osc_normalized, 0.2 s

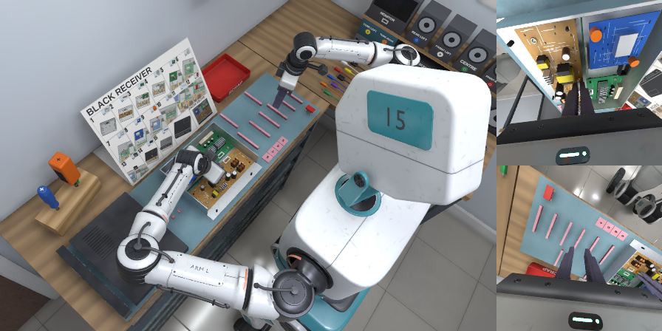R 456 -306 144, 8 4 -100, -38 92 0, 26. L 452 -8 53, 3 -54 -84, 100 4 0, 5. Base. Camera 108 455 1109, 23 -44 -87, -75 -65 14

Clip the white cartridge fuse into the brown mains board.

[0.000, 0.000, 0.000, 0.000, 0.000, 0.000, 0.60, -0.001, 0.008, -0.016, -0.029, -0.002, -0.001, 0.91, 0.000, 0.000, 0.000]
